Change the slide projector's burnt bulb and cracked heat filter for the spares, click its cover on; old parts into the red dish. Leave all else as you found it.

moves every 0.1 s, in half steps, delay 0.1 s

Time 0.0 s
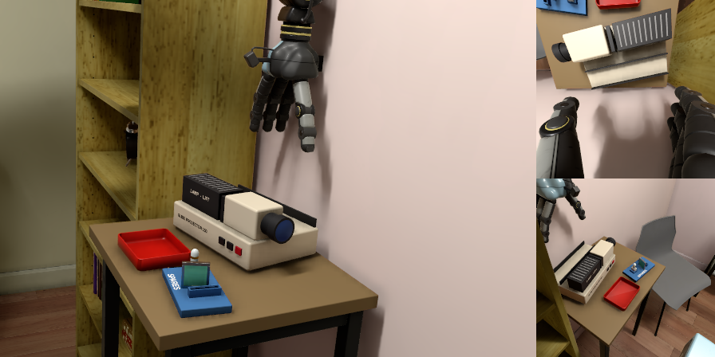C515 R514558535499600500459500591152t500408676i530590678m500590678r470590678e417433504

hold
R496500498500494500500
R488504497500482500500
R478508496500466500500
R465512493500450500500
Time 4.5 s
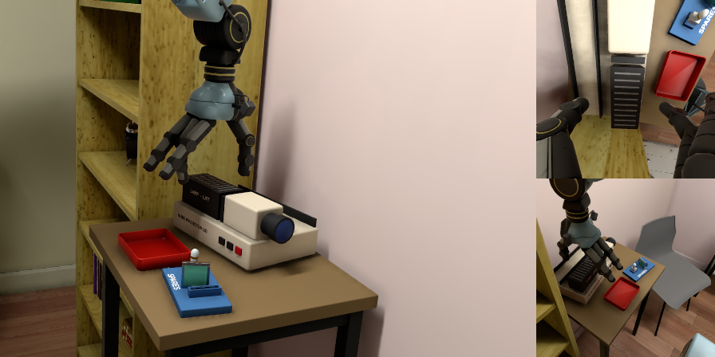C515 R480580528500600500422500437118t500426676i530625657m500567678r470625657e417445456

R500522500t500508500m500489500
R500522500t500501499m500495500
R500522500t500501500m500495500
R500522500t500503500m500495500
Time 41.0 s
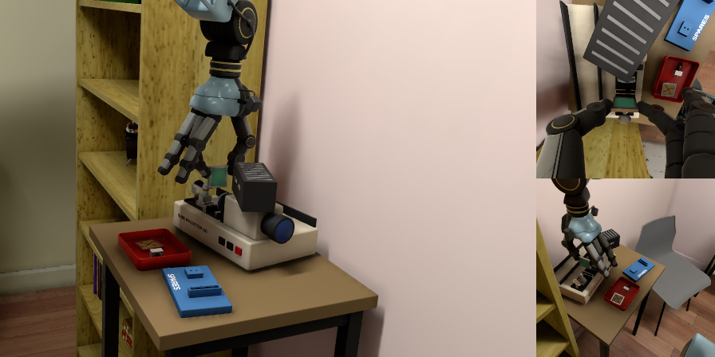C515 R482576526499600498422498437037t500467675i530599675m500527677r470602674e421457443

hold
hold
R500506498e505510491
R500514498502500502500e509514489
R498526496e511516493
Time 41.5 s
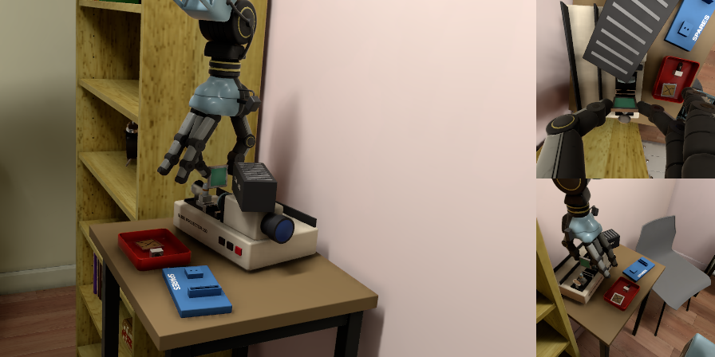C515 R482577526500600498422499437037t500467675i530599675m500527677r470602674e421457442

R498534498
R498532500
R500526500
R498520500
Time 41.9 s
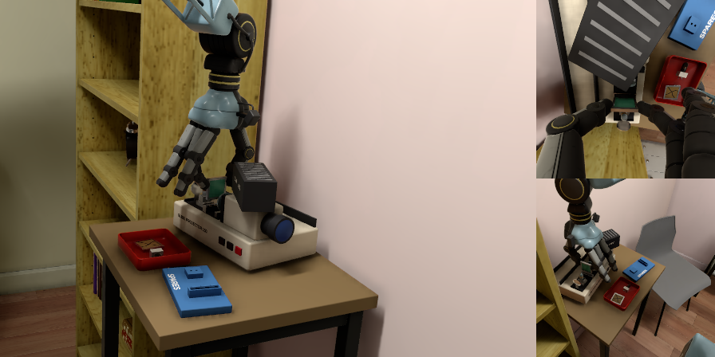C515 R482583525499600499422498437037t500467675i530599675m500527677r470602674e424461441

R500514500
R500508500
hold
hold
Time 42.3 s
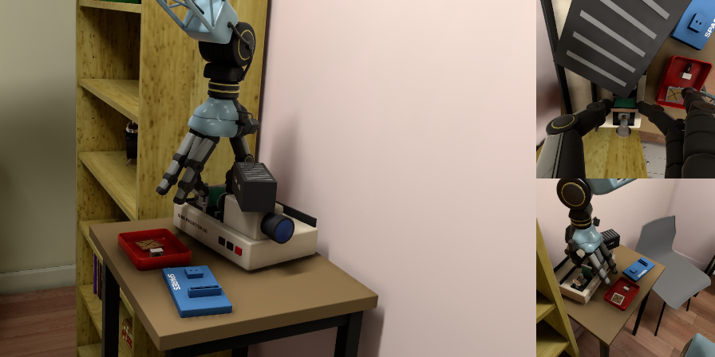C515 R482586525499600499422498437037t500467675i530599675m500527677r470602674e425462442

hold
R500504500t500513497m500480494r500503498
R500508500t500501500m500499500r500501500
R500510500t500499500m500501500
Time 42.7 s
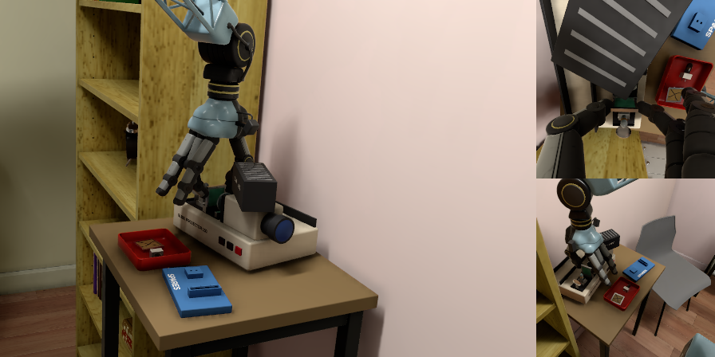C515 R482587525499600499422498437038t500467675i530599675m500528678r470601675e426462442

R500508500
Rt500499499
Rt500499500i500502499m500500499
Rt500495500i500506497m500506500r500505497
Rt500491501i500513492m500511500r500513491
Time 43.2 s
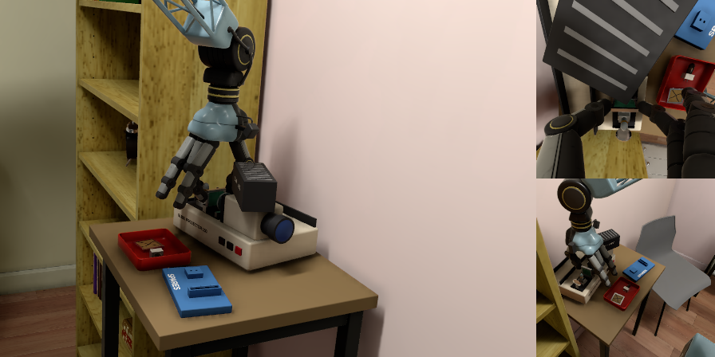C515 R482588525499600499422498437043t500464675i530600675m500530678r470602674e426463442

Ri500517489m500509500r500511493
Rt500496500i500514490m500505500r500513490
R500488500t500501500i500510492m500501500r500511491
R500474500t500499500i500508493m500502500r500509492
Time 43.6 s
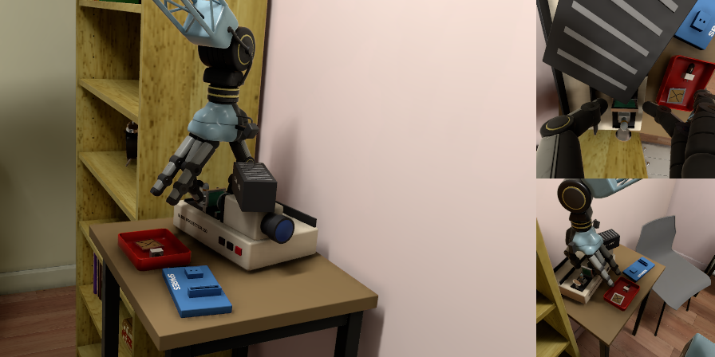C515 R482588525499600499422498437059t500457676i530616664m500540678r470615666e426463442

R500448498t500495500m500506500r500509492
R502428496500502502500r500505496e467476493
R509412489500508502500r500505496e459472490
R520410478500514500500i500505496r500504496e457470492
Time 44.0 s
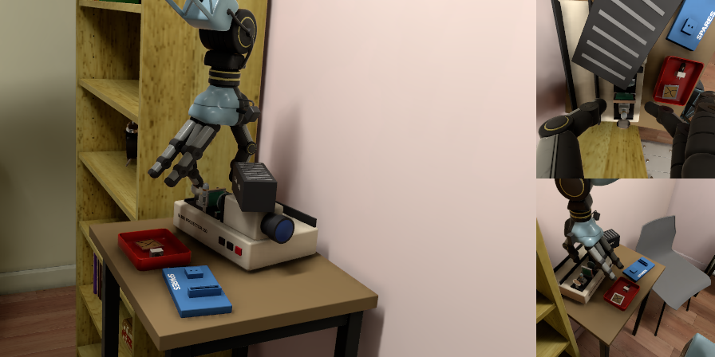C515 R482578525498600499422498437066t500454676i530620661m500544678r470621660e421458441

R532420461500524500500r500502498
R543440450500532500500i500504496r500502498
R549466441500534498500r500504497
R549484441500534498500i500501499
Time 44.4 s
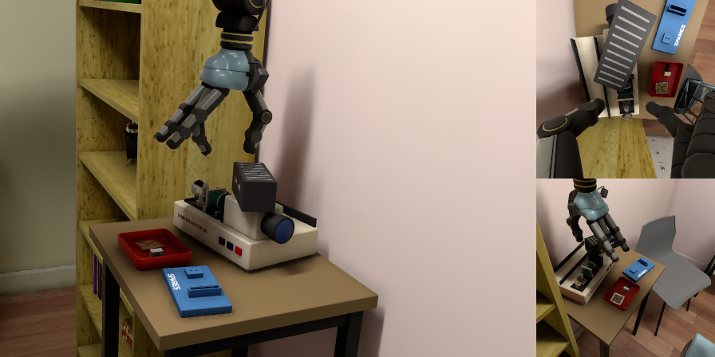C515 R488562517499600500413499451069t500453676i530624658m500545678r470622659e413453440

R547498443500534498500r500502498
R545508448500532498500
R534512461500524498500
R520508474500516498500
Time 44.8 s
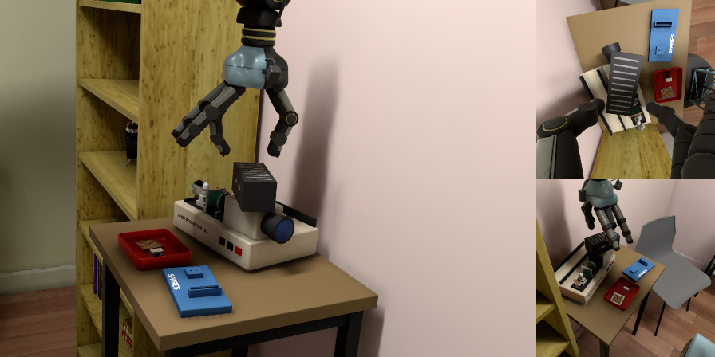C515 R498561505499600500404499474069t500453676i530625657m500545678r470625656e412452439

R509504489
hold
R500500500
hold
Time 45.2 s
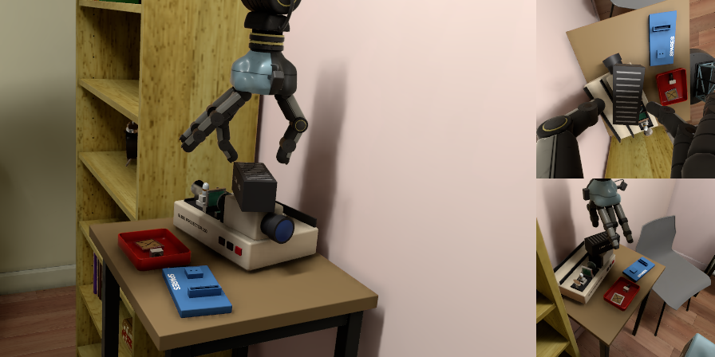C515 R501562502500600500402500481069t500453676i530625657m500545678r470625657e412453439

R498502500
R498510500
R498522500t500502500m500498500
R498540500500502500500t500505500m500495500e517518492
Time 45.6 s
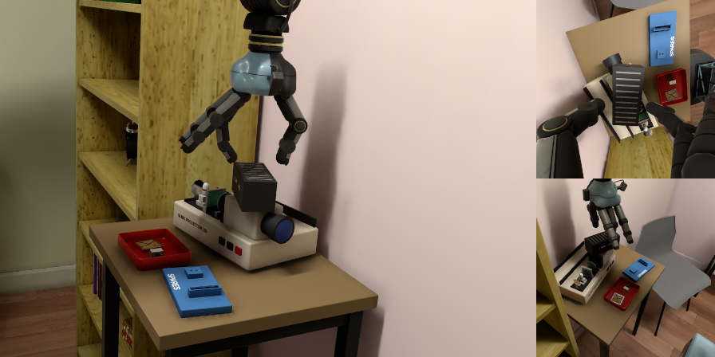C515 R501563502500600500402500480069t500453676i530625657m500545678r470625657e412453439

R500552500
R500546498t500505500m500495500
R498532500t500505500m500495500
R498516500t500505500m500495500
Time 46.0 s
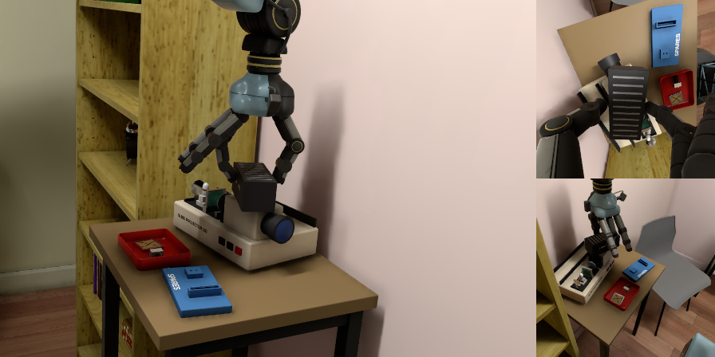C515 R500572502500600500402500481061t500457676i530625657m500541678r470625657e416457437

R500504500t500505500m500500501
Rt500501500m500500501
Rt500509498i500497503m500485497r500496503
Rt500518495i500493506m500469490r500493506
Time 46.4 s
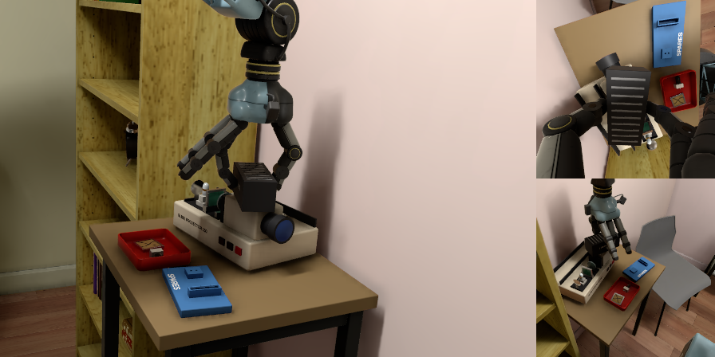C515 R500574502500600500402500481056t500461676i530625657m500540679r470625657e416457437

Rt500526492i500493506m500459485r500493506
Ri500492506m500461486r500492506
R498490502t500527492i500492506m500460486r500492506
R497480506500496500500i500492506r500492506
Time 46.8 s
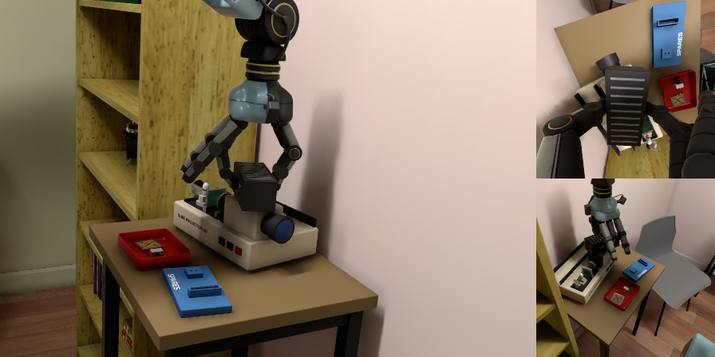C515 R500574502500600500402500481051t500462675i530618663m500536678r470617663e416457437

R484472522500488500500i500492505r500492505
R469474537500480500500i500492505r500492505
R459482554500472502500i500492505r500492505
R453492561498468502500i500492505r500492505e503498508
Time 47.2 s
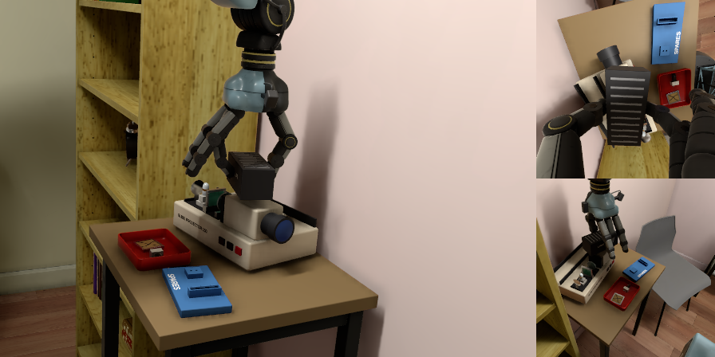C515 R497569506500600500404500473051t500462675i530607670m500536678r470607670e414455438

R450502565498466500500e509502509
R448508565500466500500e511502511
R451512561500468502500
R459516554500470502500
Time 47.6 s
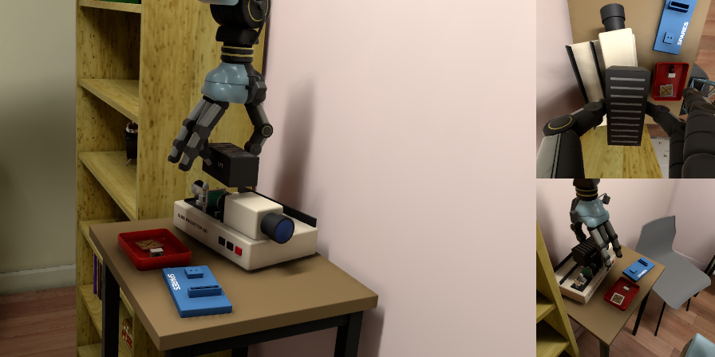C515 R487569519500600499413500451051t500462675i530600674m500536678r470600675e416454441

R472518539502480502500
R482516522502488502500
R493510507
R498502502500498500500
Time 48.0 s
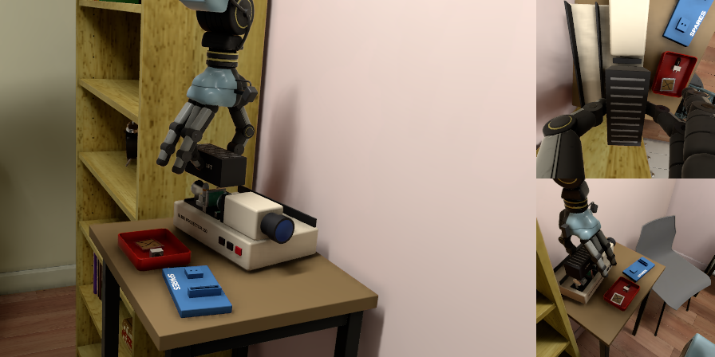C515 R480573528500600499422499437051t500462675i530600675m500536678r470599675e419455443

hold
hold
R500508500
R500518498
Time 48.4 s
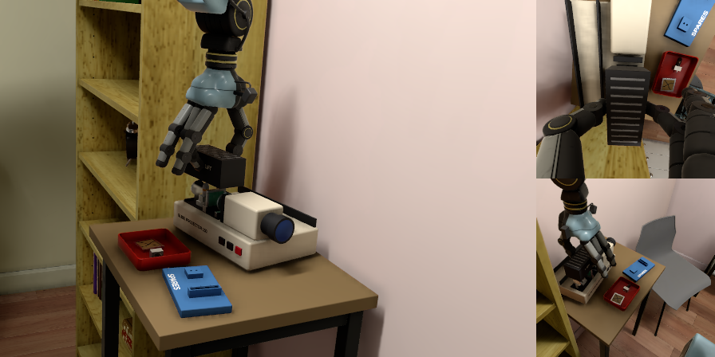C515 R480573528500600499423499437051t500462675i530600675m500536678r470599675e419455443

R500530498
R500538500
R500542500
R498538500
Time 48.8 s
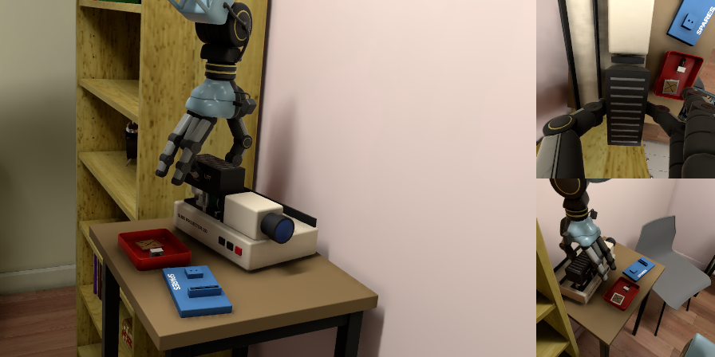C515 R480579528499600499423499437051t500462675i530600675m500536678r470599675e422458443

R498530500
R500522500
R500518498
R500514500
